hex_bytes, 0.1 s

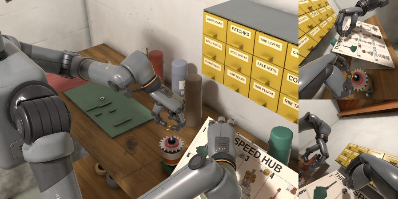R 150 649 814, 16 56 81, 9 -83 55, 12, tips 17 32 124, 25 61 124, 6 61 124, -14 61 121. L 30 716 941, 0 100 0, -94 0 33, 6, tips 17 -29 108, 25 -59 110, 6 -45 67, -13 -41 60. Base. Camera 1780, -3 54 84, 100 5 0

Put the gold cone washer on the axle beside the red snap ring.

800800800800800800DEA8008008008008008008008008008008008008167F185B800800800FFF800800800800800800800800800800800800800800800
